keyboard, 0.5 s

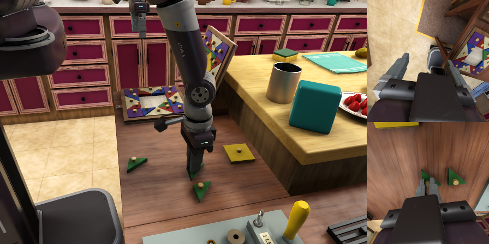R 51 474 513, 1 100 0, 34 0 -94, 12. L -173 305 1134, 1 100 0, 42 0 -91, 94. Base. Camera 502, 3 55 83, 100 -5 0

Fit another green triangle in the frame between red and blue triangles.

R> a6 r37 w23 e5 x12
